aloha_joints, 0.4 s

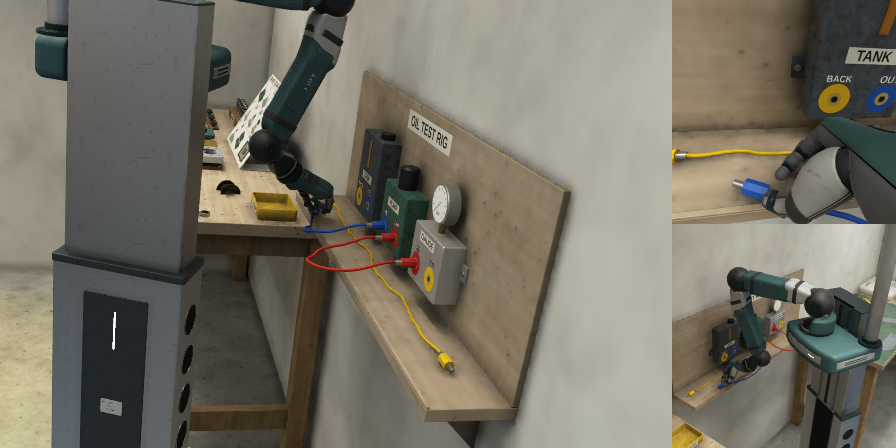R joints 54 80 125 -73 52, 316 -295 22, 59 0 -81, -6 -100 -4, 7, tips 15 31 124, 15 63 125, 7 43 74. Torso joints 938. Base. Camera -1409 -560 584, 94 12 -32, 17 -98 13
[0.950, 1.397, 2.189, -1.279, 0.912, 0.07, 0.015, 0.031, 0.124, 0.015, 0.063, 0.125, 0.007, 0.043, 0.074, 0.938, 0.000, 0.000, 0.000]

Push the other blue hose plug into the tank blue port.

[0.969, 1.371, 2.167, -1.209, 0.882, 0.07, 0.015, 0.031, 0.124, 0.015, 0.063, 0.125, 0.007, 0.043, 0.074, 0.938, 0.000, 0.000, 0.000]
